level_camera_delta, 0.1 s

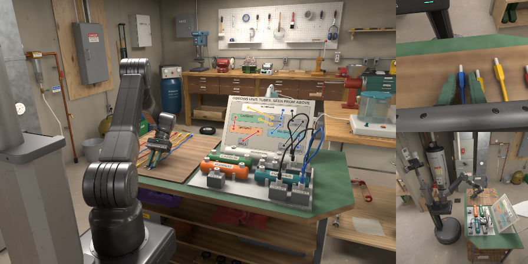R -218 539 1098, -28 69 -66, -92 0 39, 21. Base. Camera 1445, -1 33 94, 100 2 0

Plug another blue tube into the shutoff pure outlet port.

R500501499500500500500 B500500500
